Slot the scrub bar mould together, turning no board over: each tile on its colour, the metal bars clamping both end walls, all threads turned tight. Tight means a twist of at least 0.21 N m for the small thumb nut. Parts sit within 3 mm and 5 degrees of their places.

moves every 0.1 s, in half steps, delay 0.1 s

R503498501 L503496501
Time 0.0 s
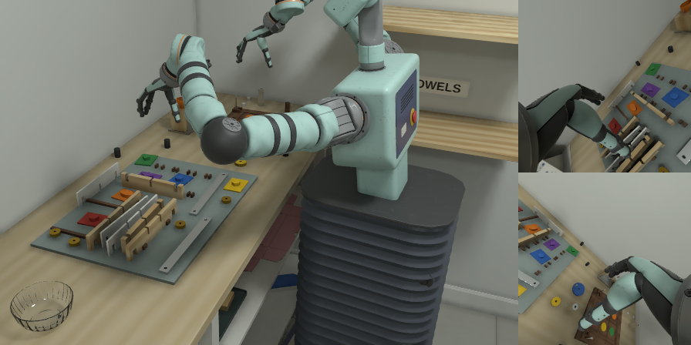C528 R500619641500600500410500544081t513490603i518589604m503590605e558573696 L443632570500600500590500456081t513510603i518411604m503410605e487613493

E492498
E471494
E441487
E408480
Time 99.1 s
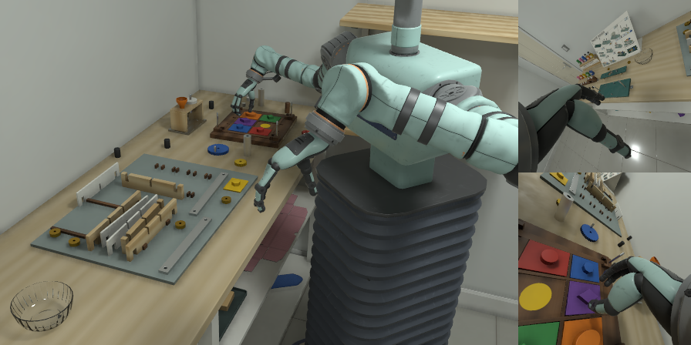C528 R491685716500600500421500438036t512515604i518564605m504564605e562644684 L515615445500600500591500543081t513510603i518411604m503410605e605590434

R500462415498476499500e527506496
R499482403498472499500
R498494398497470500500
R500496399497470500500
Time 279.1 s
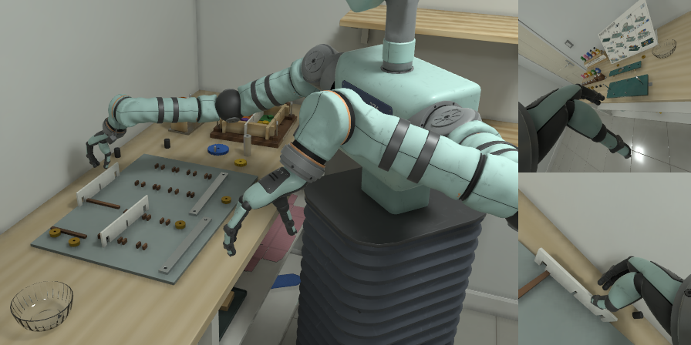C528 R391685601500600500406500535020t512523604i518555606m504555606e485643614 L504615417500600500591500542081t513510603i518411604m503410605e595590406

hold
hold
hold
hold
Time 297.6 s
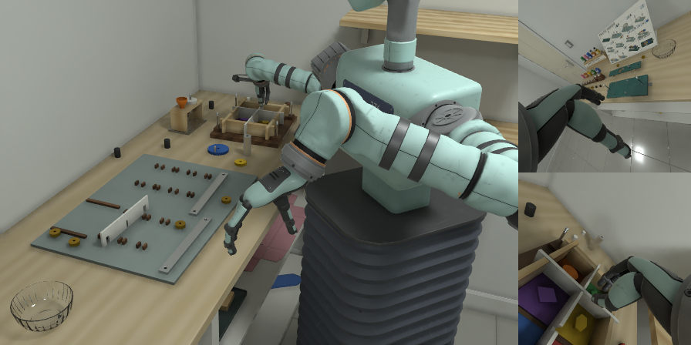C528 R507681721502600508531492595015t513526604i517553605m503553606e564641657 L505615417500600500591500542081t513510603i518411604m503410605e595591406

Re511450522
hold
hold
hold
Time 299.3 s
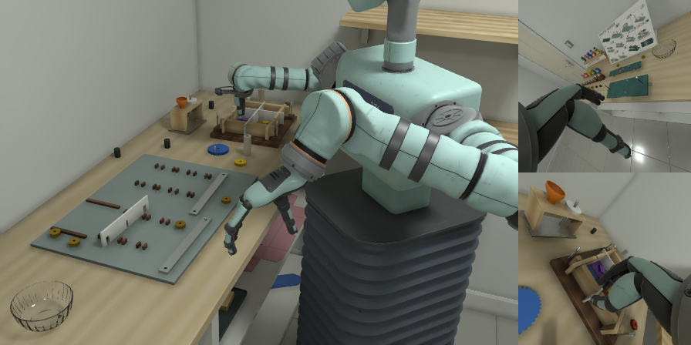C528 R485678679500600507495494600020t513523604i517556605m503555605e560639659 L505615417500600500591500542081t513510603i518411604m503410605e595591406

R450496406496476499500
R452498404497476500500
R452498404497476500500
R452496404497476500500
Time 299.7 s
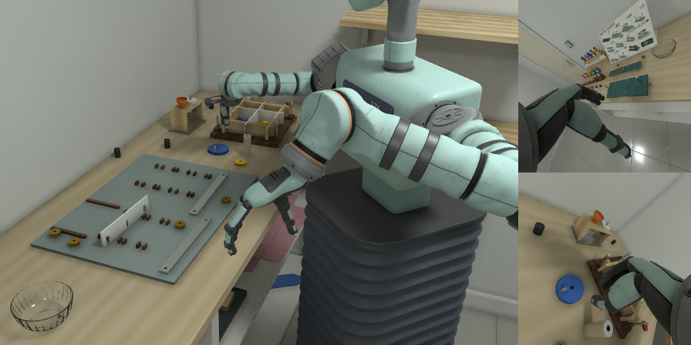C528 R475678658500600505477495597020t513523604i517556605m503555605e549641658 L505615417500600500591500542081t513510603i518411604m503410605e595591406

R453496405498476499500
R452496407498476499500
R452496407497476500500
R453496405496476499500
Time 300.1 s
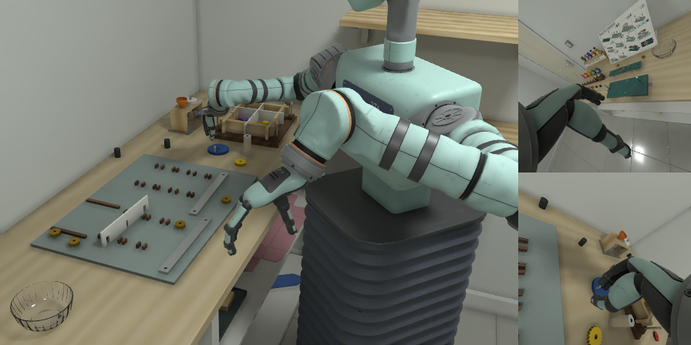C528 R463678637500600505460496591020t513523604i517556605m503555605e533644655 L504615417500600500591500542081t513510603i518411604m503410605e595591406

R453496405496476499500
R453496405497476500500
R453496405497476500500
R453498405497476500500
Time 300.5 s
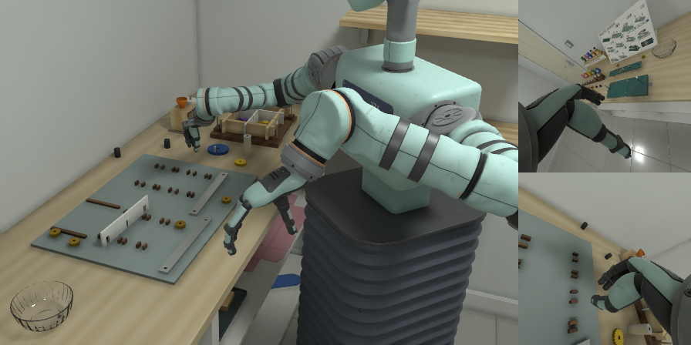C528 R453678616500600504444497583020t513523604i517556605m503555605e516647646 L504615417500600500591500542081t513510603i518411604m503410605e595591406

R452496407497476500500
R453496405496474499500
R453496405496474499500
R453496405497476500500
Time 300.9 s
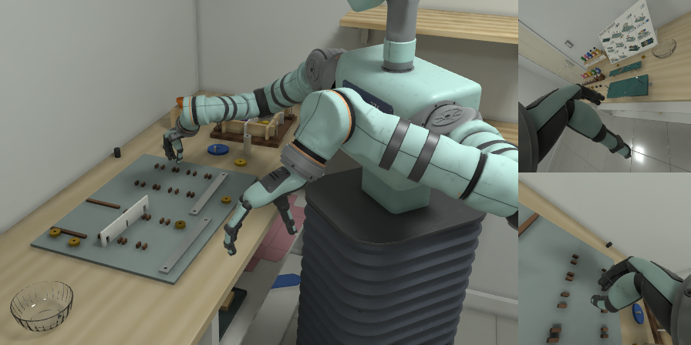C528 R443678598500600503431498572020t513523604i517556605m503555605e506650636 L504615417500600500591500542081t513510603i518411604m503410605e595591406

R453498405497476500500
R453498405496476502500
R453498405496476502500
R452500407497476500500
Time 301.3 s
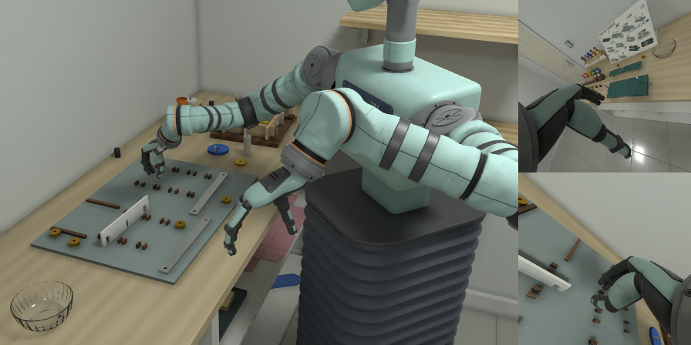C528 R431678574500600501418500557020t513523604i517556605m503555605e492650618 L504615417500600500591500542081t513510603i518411604m503410605e595590406

R455508412497476500500
R461520422497478500500
R475530449497486500500
R489532478
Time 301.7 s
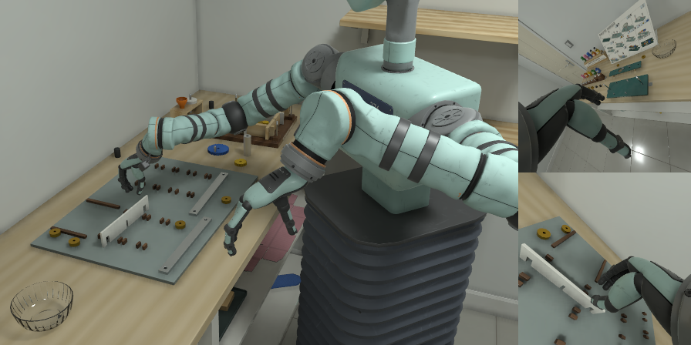C528 R422681556501600501410501543020t513523604i517556605m503555605e486649606 L505615417500600500591500542081t513510603i518411604m503410605e595590406

R498520496499498502500
hold
R502498501
hold
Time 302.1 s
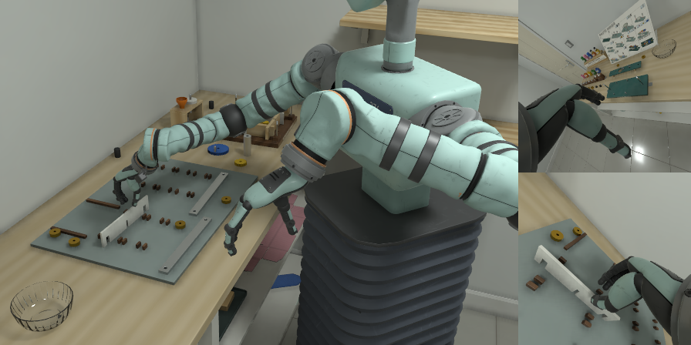C528 R421685554501600500409501542020t513523604i517556605m503555605e486649605 L505615417500600500591500542081t513510603i518411604m503410605e595590406

hold
hold
hold
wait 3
R502498504
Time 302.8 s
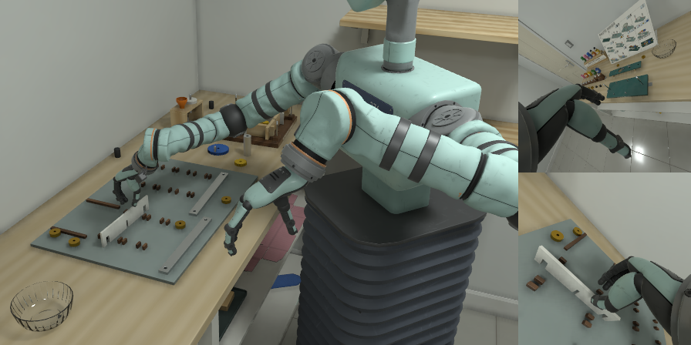C528 R421685554501600500409500542020t513523604i517556605m503555605e486649605 L505615417500600500591500542081t513510603i518411604m503410605e595590406

hold
hold
hold
R502512501499498502500
R500526500
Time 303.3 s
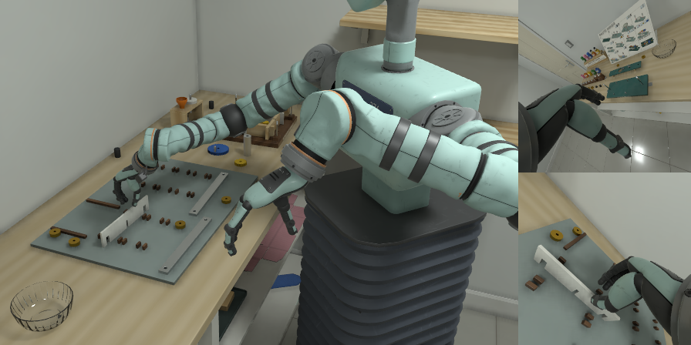C528 R421686554500600500409500541020t513523604i517556605m503555605e487650606 L505615417500600500591500542081t513510603i518411604m503410605e595590406

R502532501500498500500
R502534501
R502526501
R502516501
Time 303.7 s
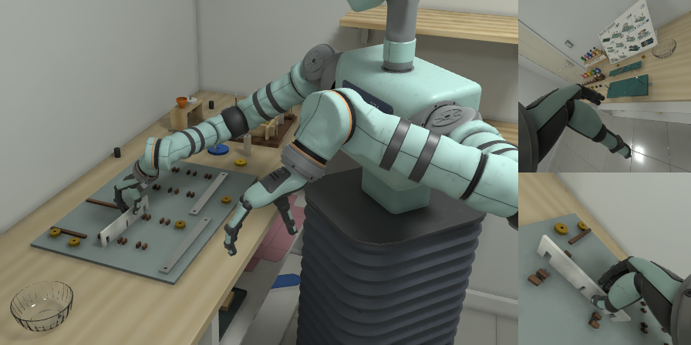C528 R421694554500600500408500540020t513523604i517556605m503555605e488651605 L505615417500600500591500542081t513510603i518411604m503410605e595590406

R502506501
hold
hold
Rt500502500i500498500m500497500
Rt500504500i500496500m500495500
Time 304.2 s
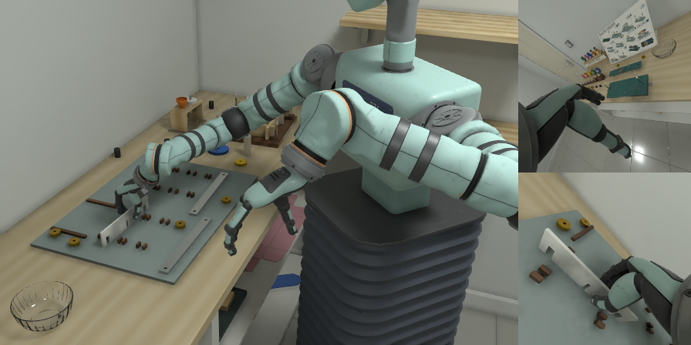C528 R421695554500600500408500540019t513523604i517556605m503555605e488652605 L505615417500600500591500542081t513510603i518411604m503410605e595590406

Ri500496500m500495500
Rt500503501i500496500m500495500
Rt500503501i500496500m500495500
Rt500504500i500496500m500495500
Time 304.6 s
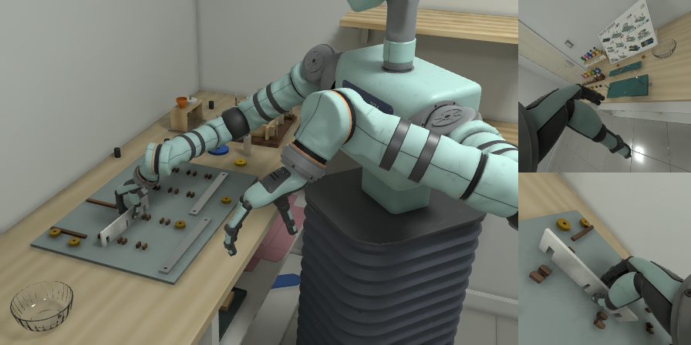C528 R421695554500600500408500540010t513527605i517551605m503549606e488652605 L505615417500600500591500542081t513510603i518411604m503410605e595590406

Rt500505500i500495500m500494500
Rt500506500i500495500m500495500
Rt500502500i500495500m500499500
Rt500502499i500496500m500498499
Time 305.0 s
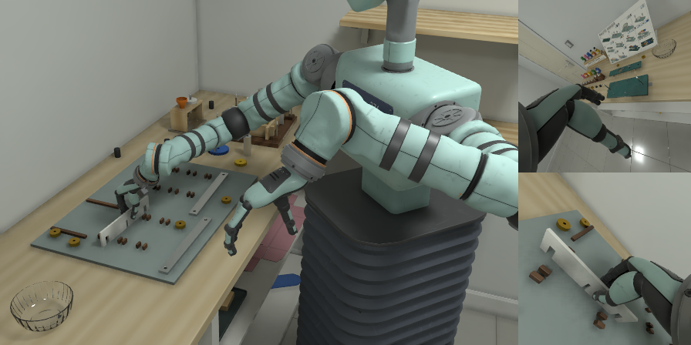C528 R421695554500600500408500540002t513530605i517546606m503545606e488652605 L505615417500600500591500542081t513510603i518411604m503410605e595590406

Rt501508497i500497498m500496498
Rt501515495i500494497m500494497
Rt502519492i499491495m501493496
Rt501517493
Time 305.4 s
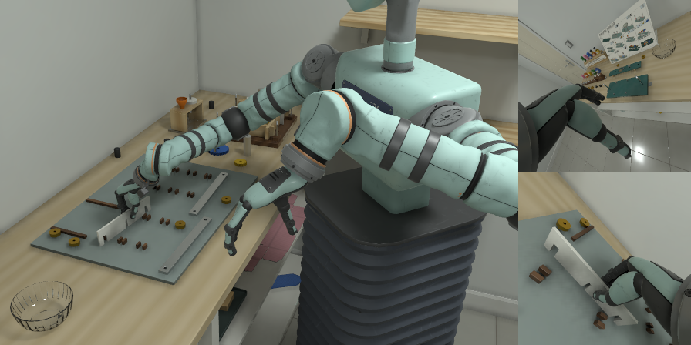C528 R421695554500600500408500540000t513532605i518545605m503544606e488652605 L505615417500600500591500542081t513510603i518411604m503410605e595590406

hold
Rt501516494i500490496m500493497
hold
R502494501
R502480501
